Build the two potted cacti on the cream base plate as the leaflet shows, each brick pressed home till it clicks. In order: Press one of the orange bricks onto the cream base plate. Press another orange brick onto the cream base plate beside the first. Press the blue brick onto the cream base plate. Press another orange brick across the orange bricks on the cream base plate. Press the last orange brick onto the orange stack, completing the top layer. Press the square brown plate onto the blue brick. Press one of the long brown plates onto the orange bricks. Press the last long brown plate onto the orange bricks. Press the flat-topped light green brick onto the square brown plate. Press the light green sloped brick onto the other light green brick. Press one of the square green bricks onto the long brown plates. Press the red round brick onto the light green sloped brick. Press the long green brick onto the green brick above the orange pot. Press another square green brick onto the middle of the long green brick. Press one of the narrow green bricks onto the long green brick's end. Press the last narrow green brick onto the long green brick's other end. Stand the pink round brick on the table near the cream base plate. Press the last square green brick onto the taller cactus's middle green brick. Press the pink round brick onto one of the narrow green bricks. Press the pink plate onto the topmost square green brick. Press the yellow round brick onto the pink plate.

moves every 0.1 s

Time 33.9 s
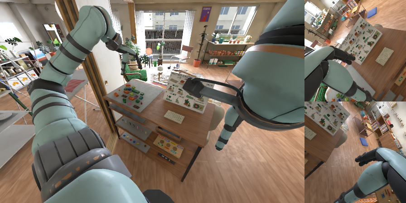C539 R542549286500600500572500570081t513490603i518589604m503590605e585490225 L477546367500600500428500430081t513510603i518411604m503411605e409548327 E546538

R500499498 L500498498
B501502501
B504508503
B508517506
B512526509
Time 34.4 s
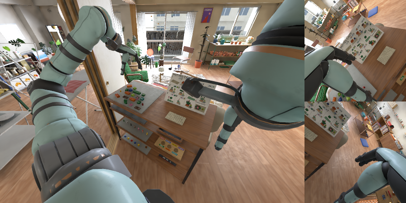C538 R542549286500600500572500570081t513490603i518589604m503590605e584491226 L476545367500600501428500430081t513510603i518411604m503411605e409549329 E546538

B516533512
B519540514
B522547516
B524552518
B526555520
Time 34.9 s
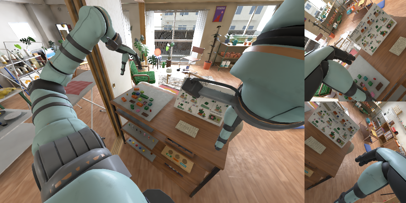C539 R542549286500600500572500570081t513490603i518589604m503590605e585490222 L476546367500600500428500430081t513510603i518411604m503411605e410549325 E546538

B527559521
B528561522
B528561522
B528561521
B528559521
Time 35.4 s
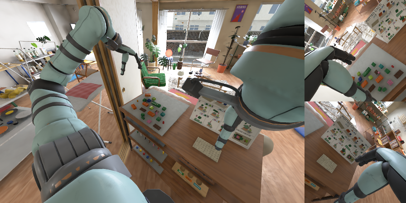C539 R542549286500600499572500570081t513490603i518589604m503590605e586490221 L477546367500600500428500430081t513510603i518411604m503411605e411549324 E546538

B526556520
B524551518
B522546516
B519540514
B515533512
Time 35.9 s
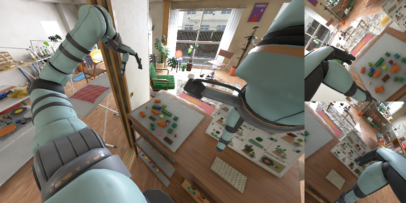C539 R542549285500600499572501570081t513490603i518589604m503590605e586490221 L477546366500600500428500430081t513510603i518411604m503411605e410548324 E546538

B512525509
B508517506
B504509503
hold
hold
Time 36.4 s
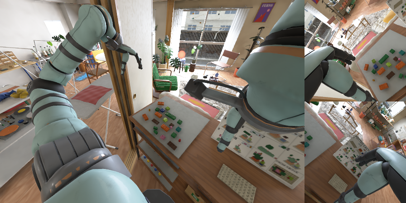C539 R543549285500600500572500570081t513490603i518589604m503590605e586490223 L477546366500600500428500430081t513510603i518411604m503411605e409548326 E546538

hold
hold
hold
hold
hold
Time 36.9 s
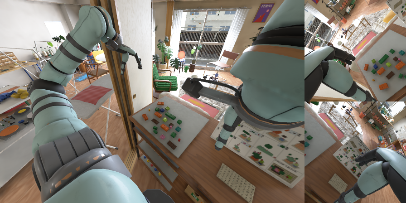C539 R542549286500600499572500570081t513490603i518589604m503590605e585490225 L477546367500600500428500430081t513510603i518411604m503411605e409548327 E546538

hold
hold
L501498497
R500502498e497502501 L500502498e499504499
R499508500e496506500 L499508499e499508498
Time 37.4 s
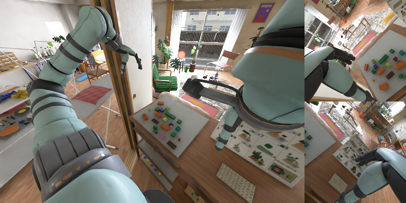C539 R542549286500600500572500570081t513490603i518589604m503590605e584490225 L476546367500600500428500430081t513510603i518411604m503411605e408548327 E546538

R499514500e497512499 L500514500e499514499
R500519499e498517499 L501518500e500518500
R502523499e499520501 L501522499e499523499
R502525498e500521503 L501525498e499525499
R501521498e500519503 L501521498e500523500
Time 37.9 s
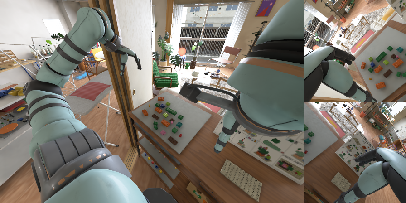C539 R541551284500600500572500570081t513490603i518589604m503590605e582488224 L475547365500600500428500430081t513510603i518411604m503411605e406547325 E546538

R500517498e499518502 L501516498e501520501
R500517498e499518502 L500516498e502520501
R500518499e500519503 L500518498e501522501
R500519499e500519503 L500519499e501522501
R500520499499500501500e501520503 L500519499e501522501
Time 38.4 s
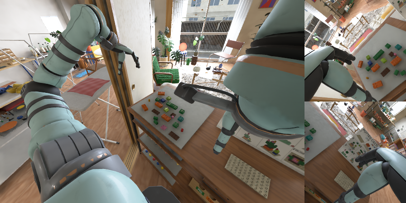C541 R538550282500600499572501570081t513490603i518589604m503590605e580486222 L472547363500600500428500430081t513510603i518411604m503411605e404547322 E546538

R501520499e502521504 L500519498499500501500e502522502
R503521500e504523506 L500518498e502522502
R504524502499500501500e506525508 L500519498500500500500e501523501
R505526503498500502500e507526509 L500519498e501524500
R505525503498500502500e507526508 L500518498e501523501
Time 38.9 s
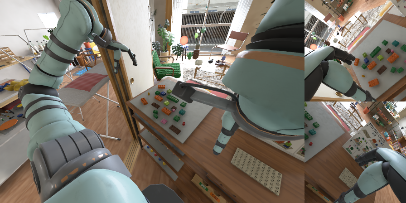C542 R536551280497600497571505570081t513490603i518589604m503590605e579487222 L468545359500600499429499430081t513510603i518411604m503411605e401547319 E546538

R505525503499500502500e508527509 L500518498e501523501
R505525503499500502500e508527509 L500517498e501522500
R504521502e507525508 L499514498e502520501
R503514501499500501500e505519505 L499509497e501515501
R501506500e502510503 L499502497501500499500e499506499
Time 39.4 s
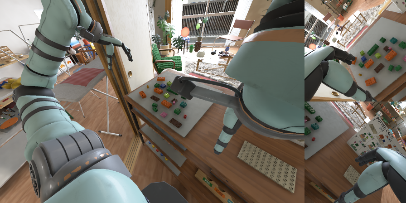C544 R534550278494600494571508570081t513490603i518589604m503590605e579488221 L463541354500600499429500430081t513510603i518411604m503411605e397546315 E546538

hold
L499498497500500500500
R500500498
L500500499
hold
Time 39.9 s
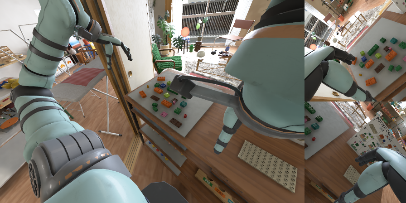C544 R534550278494600494571508570081t513490603i518589604m503590605e579489222 L463541354500600500429500430081t513510603i518411604m503411605e397546315 E546538

E488501
E461505
E428509
E400513
E386514
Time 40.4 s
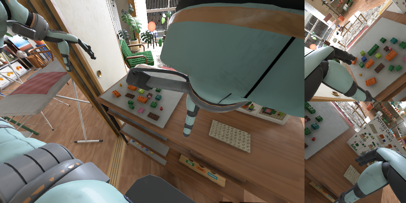C548 R516549286496600493546508589081t513490603i518589604m503590605e578487247 L426540337500600500454500411081t513510603i518411604m503411605e375545279 E528540

E392513
E416510
E451506
hold
hold
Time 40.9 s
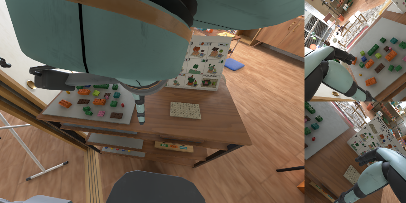C551 R495548289499600492512508599081t513490603i518589604m503590605e567486273 L393539305500600500488500401081t513510603i518411604m503411605e366543233 E507543

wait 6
Li501500500m501500500
Li502500500
Lm502500500
hold
hold
hold
hold
hold
L502500500
L504502503500500499500
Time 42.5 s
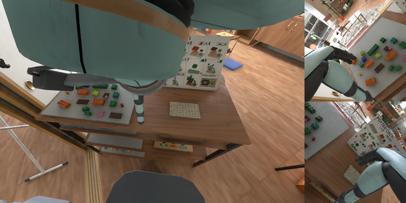C551 R495548289499600492512508599081t513490603i518589604m503590605e566486274 L393539305500600500488500401081t513510603i520411604m506411605e366543232 E507543

L505505506499500498500
L507508510499500498500e500504509
L510510513499499498500e500506513
L513513516499499497500e500505512
L515516518499500497500e501503514
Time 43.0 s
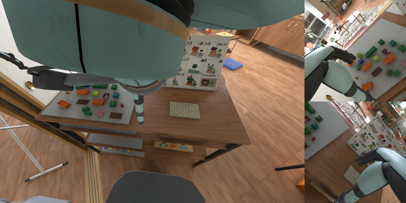C551 R495548289499600492512508599081t513490603i518589604m503590605e566486273 L397545311505600498489498401081t513510603i520411604m506411605e366545237 E507543

L517518520499500497500e501506516
L519520521499499497500e502504518
L522522523499500497500e502505519
L523523523499500498500e503503521
L524524523499500498500e503504521
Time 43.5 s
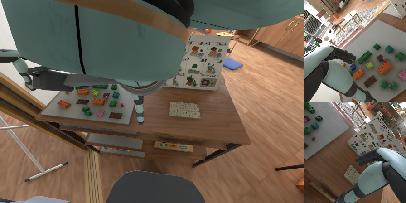C551 R495548289499600492512508599081t513490603i518589604m503590605e566486273 L408557324509599494490495401081t513510603i520411604m506411605e367546247 E507543

L525525522e504502521
L524526521501500500500e505500521
L523525519e505498519
L521525518501500501500e505496518
L519524516502500502500e506495518
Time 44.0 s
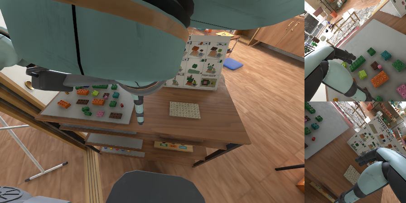C551 R495548289499600492512508599081t513490603i518589604m503590605e566486273 L420572336509599493490493401081t513510603i520411604m506411605e370543258 E507543

L517524513e505494514
L513523511502501502500e504492511
L509521509503501502500e505490510
L506520507503500502500e504488507
L504519505502500502500e504489507
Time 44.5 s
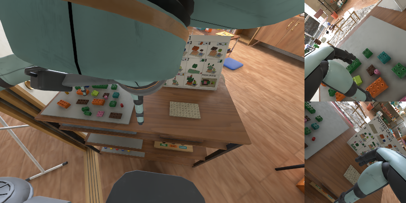C551 R495548289499600492512508599081t513490603i518589604m503590605e566486273 L425585343504600496489496401081t513510603i520411604m506411605e372538264 E507543

L501517503502501502500e504491506
L499515501502501502500e503492504
L498514499502501501500e502491501
L497512498502501501500e502492501
L496510498501500501500e502493501
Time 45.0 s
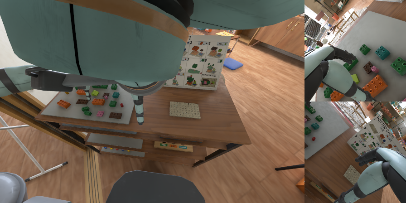C551 R495548289499600492512508599081t513490603i518589604m503590605e566486273 L424595344501600499488499401081t513510603i520411604m506411605e374533266 E507543

L496508497501500501500e501494500
L497507496e501496500
L497505497e501497501
L498503497e501499501
L499501498
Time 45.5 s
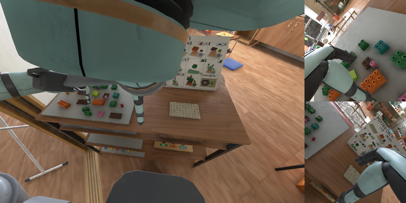C551 R495548289499600492512508599081t513490603i518589604m503590605e566486273 L422599343500600500488500401081t513510603i520411604m506411605e374530266 E507543

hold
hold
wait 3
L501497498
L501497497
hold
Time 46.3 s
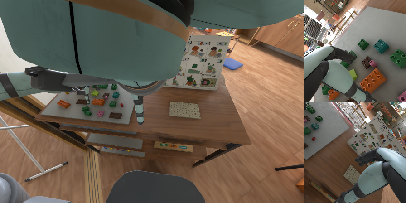C551 R495548289499600492512508599081t513490603i518589604m503590605e566486273 L422599342500600500488500401081t513510603i520411604m506411605e374530265 E507543

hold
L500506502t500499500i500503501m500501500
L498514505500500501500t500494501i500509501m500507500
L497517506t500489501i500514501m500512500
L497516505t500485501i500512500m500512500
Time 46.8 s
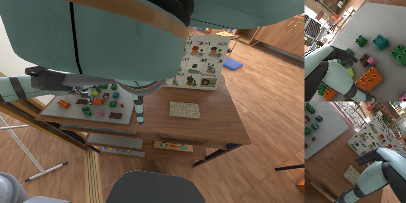C551 R495548289499600492512508599081t513490603i518589604m503590605e566486273 L420607345500600499488499401065t513500605i520424606m505421605e375533268 E507543

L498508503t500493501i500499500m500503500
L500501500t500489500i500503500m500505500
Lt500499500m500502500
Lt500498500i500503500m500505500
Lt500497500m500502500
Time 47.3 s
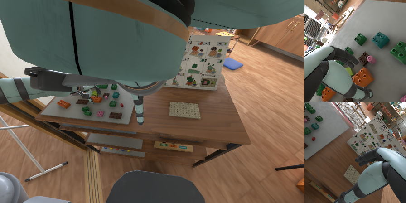C551 R495548289499600492512508599081t513490603i518589604m503590605e566486273 L420607346500600500488500401056t513494605i520426606m505425605e375534269 E507543

L499498500t501483498i500506500m500508499
L491495505t500498500i500501500m500502500
L482493512t500488498i500508499m500508499
L473494518t499509500i500498499m500498500
L466496521i500498500
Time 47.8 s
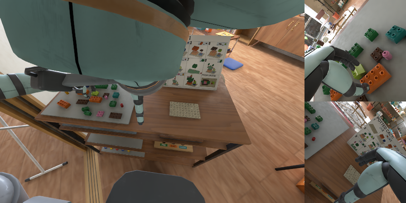C551 R495548289499600492512508599081t513490603i518589604m503590605e566486273 L410606352500600499488499401043t513486604i520430605m505431605e375533269 E507543

L462497523
L462497524t500505500
L467498521
L473499517
L479501513501500501500
